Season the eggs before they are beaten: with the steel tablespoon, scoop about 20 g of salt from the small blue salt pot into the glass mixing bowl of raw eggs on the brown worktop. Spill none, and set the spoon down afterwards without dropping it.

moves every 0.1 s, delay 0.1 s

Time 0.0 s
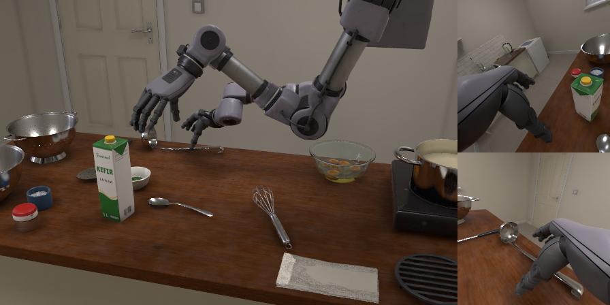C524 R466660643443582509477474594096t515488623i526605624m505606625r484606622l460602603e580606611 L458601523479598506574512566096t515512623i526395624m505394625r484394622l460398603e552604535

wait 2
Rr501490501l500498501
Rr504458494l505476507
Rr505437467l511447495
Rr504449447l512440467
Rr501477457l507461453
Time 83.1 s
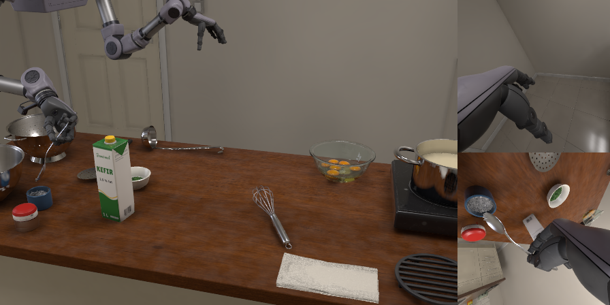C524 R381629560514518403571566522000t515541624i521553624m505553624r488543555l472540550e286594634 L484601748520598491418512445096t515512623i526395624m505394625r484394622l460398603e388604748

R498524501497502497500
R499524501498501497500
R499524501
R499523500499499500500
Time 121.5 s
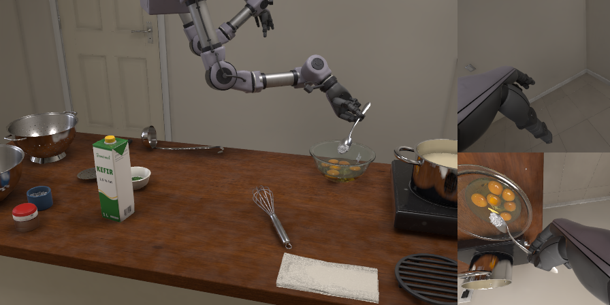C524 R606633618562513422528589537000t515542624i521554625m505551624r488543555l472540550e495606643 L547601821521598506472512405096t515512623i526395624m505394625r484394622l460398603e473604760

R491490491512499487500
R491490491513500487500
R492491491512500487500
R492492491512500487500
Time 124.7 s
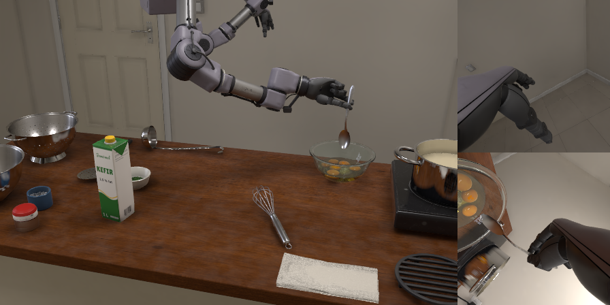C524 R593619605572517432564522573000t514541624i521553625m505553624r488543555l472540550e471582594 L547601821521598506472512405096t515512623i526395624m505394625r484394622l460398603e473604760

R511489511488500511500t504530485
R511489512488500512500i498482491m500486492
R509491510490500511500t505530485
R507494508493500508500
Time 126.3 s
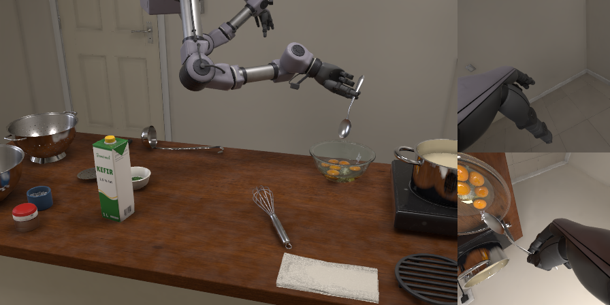C524 R598612611568517429555552565000t515541624i521553625m505552624r488543555l472540550e477594608 L547601821521598506472512405096t515512623i526395624m505394625r484394622l460398603e473604760

R477494503494500510500
R470500502492501513500t504523490m500490494
R464507503491501515500t504526487i499485493m500488493
R461514504491501517500t505529485i499483492m500487492
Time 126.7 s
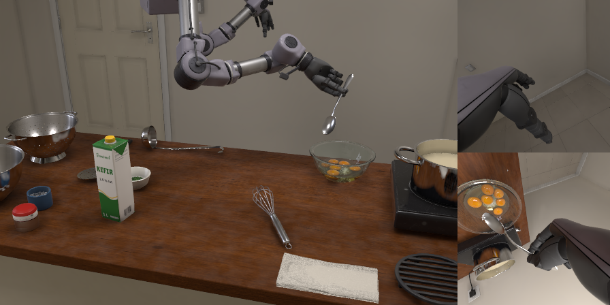C524 R587611612565520427545567559000t515541624i521553625m505552624r488543555l472540550e474592605 L547601821521598506472512405096t515512623i526395624m505394625r484394622l460398603e473604760

R462518504492501518500t505531484i498482491m500487492
R462522504493501518500
R461525504493502519500
R462528504494503519500
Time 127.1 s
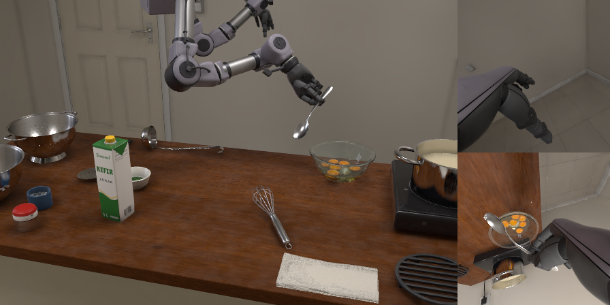C524 R570620613558527424526583549000t515541624i521553625m505552624r488543555l472540550e466596610 L547601821521598506472512405096t515512623i526395624m505394625r484394622l460398603e473604760

R464529505495503519500
R464531504496503519500
R465534504497503519500
R465539504498504519500
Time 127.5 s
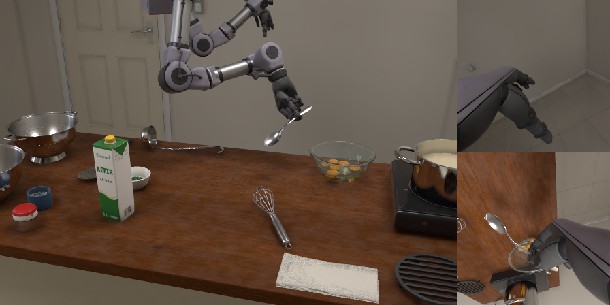C524 R553633615547536419503591542000t515541624i521553625m505552624r488543555l472540550e459602623 L547601821521598506472512405096t515512623i526395624m505394625r484394622l460398603e473604760

R467541504499504518500
R471543503500503517500
R477542502503503515500
R485538501507502512500
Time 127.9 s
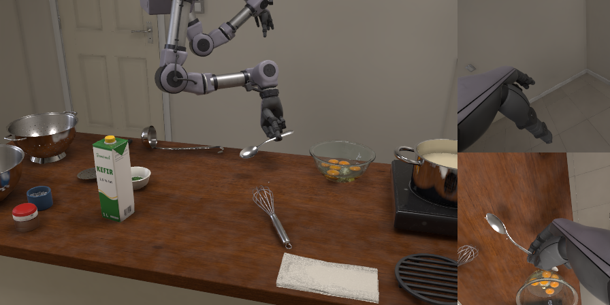C524 R539652616532546417481589542000t515541624i521553625m505552624r488543555l472540550e455605633 L547601821521598506472512405096t515512623i526395624m505394625r484394622l460398603e473604760

R492532500510501510500
R497525499513501510500
R501520498516500510500
R502516497518500509500
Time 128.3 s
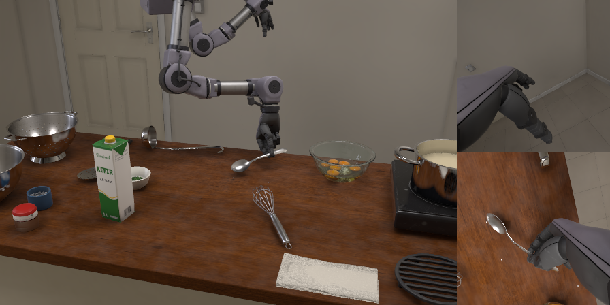C524 R536666616522562425468577555000t515541624i521553625m505552624r488543555l472540550e458605630 L547601821521598506472512405096t515512623i526395624m505394625r484394622l460398603e473604760

R501514497518500509500
R501512498516500508500
R502509498513500507500
R501506499509501505500
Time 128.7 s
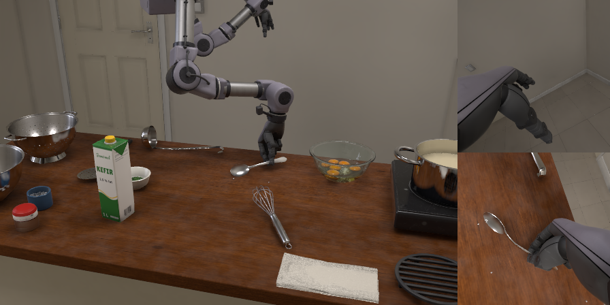C524 R536673616513581442459557571000t515541624i521553625m505552624r488543555l472540550e466601619 L547601821521598506472512405096t515512623i526395624m505394625r484394622l460398603e473604760

R501504499506500503500
R500502500503500502500
R500500500
R500500500501500500500t504527487i499485493
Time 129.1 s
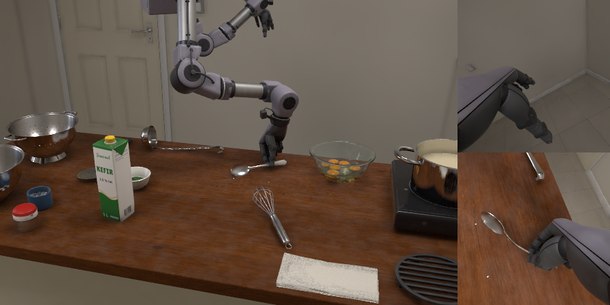C524 R536674616509585448457550575000t515541624i521553625m505553624r488543555l472540550e470599615 L547601821521598506472512405096t515512623i526395624m505394625r484394622l460398603e473604760

R500500500t505529486i499484493
Rt504525488i499486494m500488493
Rt504523490i499487495m500489494
Rt502511497i500494498m500495498
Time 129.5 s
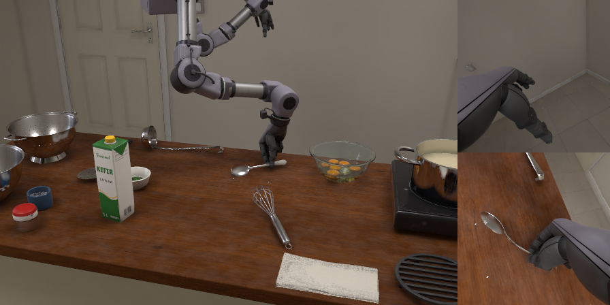C524 R536674616509585449457550575000t514541624i521553625m505553624r488543555l472540550e470599615 L547601821521598506472512405096t515512623i526395624m505394625r484394622l460398603e473604760

Rt500499500i500500499m500499500
Ri500501500m500501500
hold
Rt500500499i500501500m500501499
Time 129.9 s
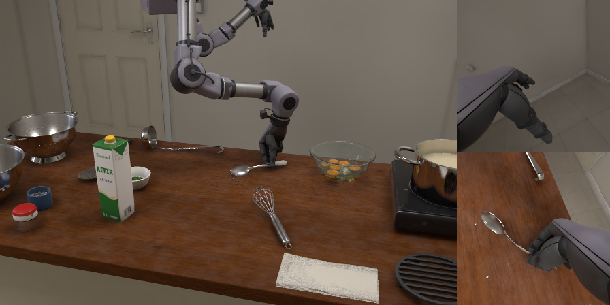C524 R536674616509585449457550575000t514539624i521554625m505554625r488543555l472540550e470599615 L547601821521598506472512405096t515512623i526395624m505394625r484394622l460398603e473604760

Rt500499499i500501499m500502499
Rt500494500i501506500m500506500r500499502l500499501
Rt500489500i501511499m500509500r500499505l500499504
Rt501487500i501514500m500512501r500499506l501498507
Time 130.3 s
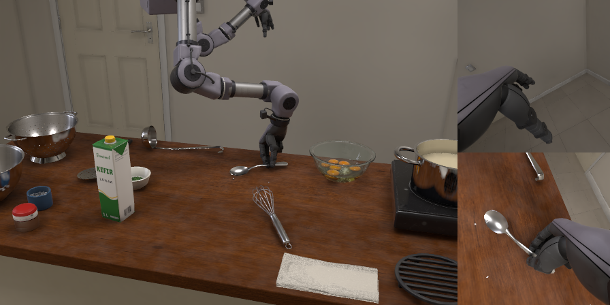C524 R536674616509585449457550575008t514535624i521559625m505558624r488542556l472540551e470599615 L547601821521598506472512405096t515512623i526395624m505394625r484394622l460398603e473604760

Ri501510500m500509501r500499505l500498506
Rt500495500i500504501m500507501r500499505l500499504
Ri500501501m500507502r500499504l500500502
Rm500507502r500499503l500500502
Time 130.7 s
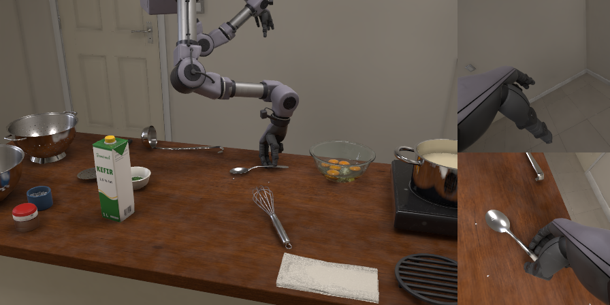C524 R536674616509585449457550575028t515524624i522569625m505565624r489541563l473538558e470599615 L547601821521598506472512405096t515512623i526395624m505394625r484394622l460398603e473604760

Rm500507502r500499502
R500501499503500502500i500502500m500508502
R500501498508500505500m500508502
R501501497511500506500m500508502
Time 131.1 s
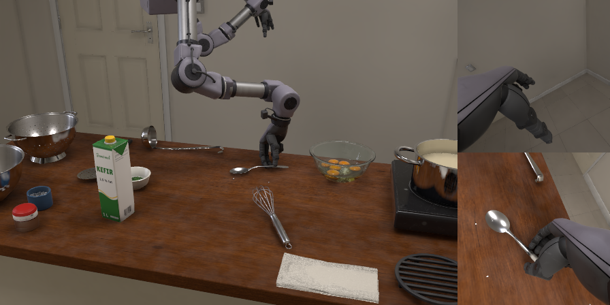C524 R536674616507587452456546577029t515524624i522569625m505567624r489540566l473538559e470598614 L547601821521598506472512405096t515512623i526395624m505394625r484394622l460398603e473604760

R501501497512500507500i500499500m500508502
R501500497513500507500i500499500m500507502
R502500497513501507500
R502500497511501506500
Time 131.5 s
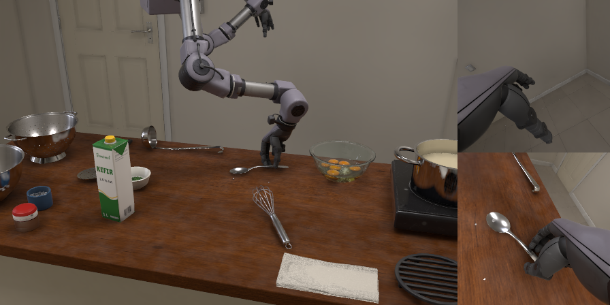C524 R536674615498595468452527583032t515524624i522569625m505572625r489540566l473538559e477594608 L547601821521598506472512405096t515512623i526395624m505394625r484394622l460398603e473604760

R502500497510500505500m500502501
R500497499506500504500
R500493500501500501500m500497499
R499486501496500499500m500495499
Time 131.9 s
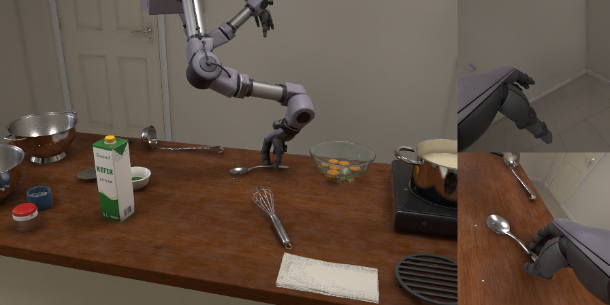C524 R537673615491597479451514586033t515524624i522569625m505575627r489540566l473538559e483592606 L547601821521598506472512405096t515512623i526395624m505394625r484394622l460398603e473604760

R498478503493500498500
R497471506492500496500
R495466508490500495500t500499501i500502500m500501500
R494463511489500495500t500495501i501505500m500505500
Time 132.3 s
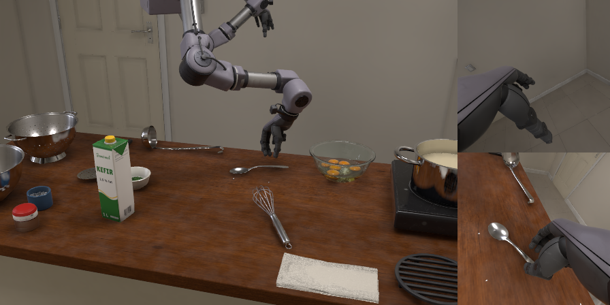C524 R536662616496595469452525584031t515524624i522569625m505570626r489540566l473538559e478587600 L547601821521598506472512405096t515512623i526395624m505394625r484394622l460398603e473604760

R493462513490500494500t500492500i501509500m500508500
R494468512491501495500t500490500i501510500m500510500
R494472510492501496500t500489500i501510500m500510500
R496480508494500497500
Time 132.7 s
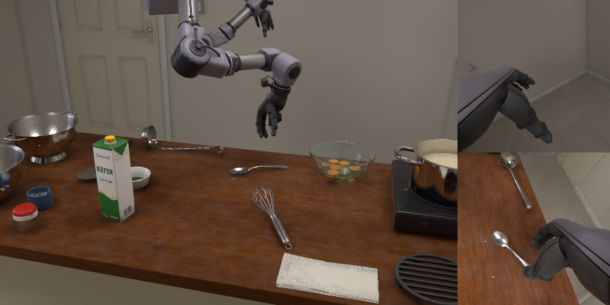C524 R533647621504589455455542579049t515515625i523579625m505579626r489540566l473538559e474579592 L547601821521598506472512405096t515512623i526395624m505394625r484394622l460398603e473604760

R497487504496500498500
R499494502
R500498501499500500500
hold
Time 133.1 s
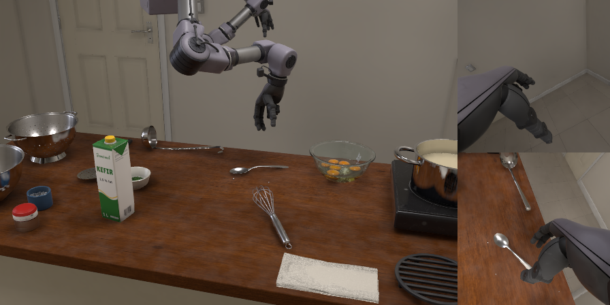C524 R532642622506587451456547577060t515509625i524584625m505584626r489540566l473538559e474577590 L547601821521598506472512405096t515512623i526395624m505394625r484394622l460398603e473604760

R500500500
hold
hold
hold
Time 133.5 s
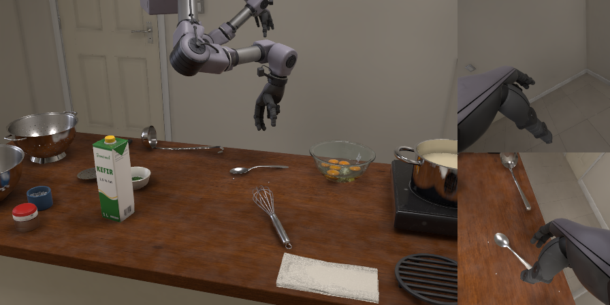C524 R532642622506587450456547577060t515509625i524584625m505584626r489540566l473538559e474577591 L547601821521598506472512405096t515512623i526395624m505394625r484394622l460398603e473604760

hold
hold
hold
hold
